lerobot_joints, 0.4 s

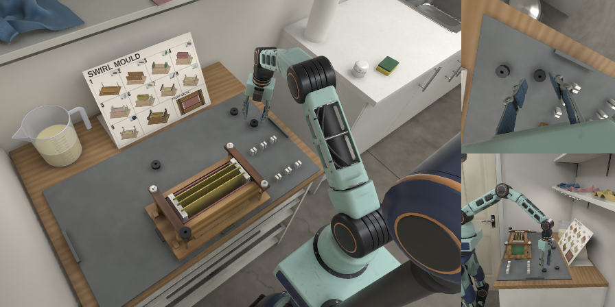R joints 10 54 -15 74 15 54 23, 605 -191 67, -1 0 -100, -77 -64 0, 56. Torso joints 448. Base. Camera 0 470 1052, 42 -39 -82, -60 -80 8
{"j1.pos": 9.6, "j2.pos": 54.0, "j3.pos": -14.9, "j4.pos": 74.3, "j5.pos": 15.0, "j6.pos": 54.0, "j7.pos": 22.6, "grip.pos": 41, "t1.pos": 447.7, "forward.pos": 0.0, "left.pos": 0.0, "turn_left.pos": 0.0}

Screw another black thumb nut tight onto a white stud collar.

{"j1.pos": 10.2, "j2.pos": 53.7, "j3.pos": -14.2, "j4.pos": 74.9, "j5.pos": 14.7, "j6.pos": 53.2, "j7.pos": 20.4, "grip.pos": 41, "t1.pos": 447.6, "forward.pos": 0.0, "left.pos": 0.0, "turn_left.pos": 0.0}
